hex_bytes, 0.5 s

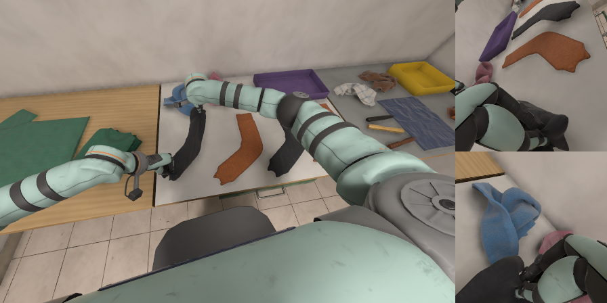R -112 484 495, 0 100 0, -18 0 98, 0, tips 13 31 105, 18 41 105, 4 39 104. L -186 484 204, 0 100 0, -68 0 -73, 0, tips 13 -31 105, 18 -41 105, 4 -38 104. Base. Head -15 55. Camera 1397, 2 86 50, 100 -2 0

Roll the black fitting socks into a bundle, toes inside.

8007FB72A800800800FFF80180D8077FC7F37F98008008007F67E2727800800800FED800800800800800800800800800800800800800800
